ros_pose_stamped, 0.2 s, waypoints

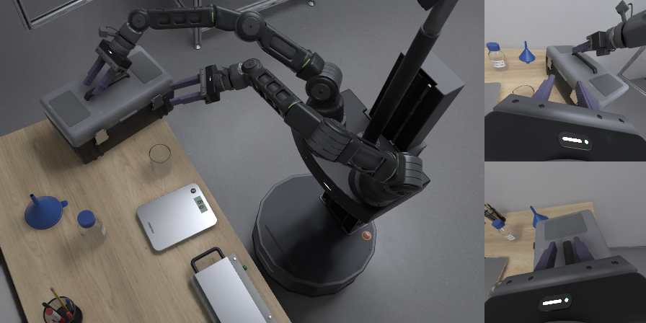R 732 -543 1119, 77 15 -62, 19 -98 -1, 42. L 522 -383 1137, 83 -42 -37, -45 -89 0, 50. Camera 890 469 2283, -32 -40 -86, -85 52 8
right_pose: {position: {x: 0.7320, y: -0.5426, z: 1.1190}, orientation: {x: -0.895, y: -0.085, z: -0.435, w: 0.045}}
right_gripper: {position: 0.0423}
left_pose: {position: {x: 0.5222, y: -0.3833, z: 1.1367}, orientation: {x: 0.807, y: -0.190, z: 0.544, w: 0.130}}
left_gripper: {position: 0.0504}

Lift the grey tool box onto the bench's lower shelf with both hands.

right_pose: {position: {x: 0.7372, y: -0.5424, z: 1.1045}, orientation: {x: -0.895, y: -0.084, z: -0.436, w: 0.044}}
left_pose: {position: {x: 0.5221, y: -0.3832, z: 1.1367}, orientation: {x: 0.807, y: -0.190, z: 0.544, w: 0.130}}
